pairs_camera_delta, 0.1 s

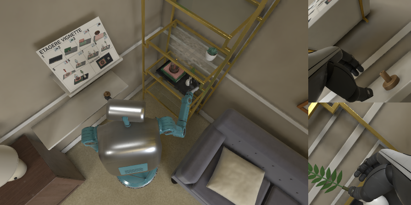R 355 -202 1586, -15 -90 41, 96 -4 27, 24, tips 15 28 124, 21 66 125, 4 67 125. L -369 -14 1420, -51 -24 83, 38 80 46, 42, tips 15 -18 125, 21 -75 126, 4 -76 125. Base. Camera 2169, 5 -44 -89

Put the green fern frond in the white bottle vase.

R: position x=+4 y=-5 z=-3 grip=+1 thumb thumb_x=+0 thumb_y=+0 thumb_z=+0 index index_x=+0 index_y=+0 index_z=+0 middle middle_x=+0 middle_y=+0 middle_z=+0 | L: grip=+1 thumb thumb_x=+0 thumb_y=+0 thumb_z=+0 index index_x=+0 index_y=+0 index_z=+0 middle middle_x=+0 middle_y=+0 middle_z=+0 | base forward=+0 left=+0 turn_left=+0.0
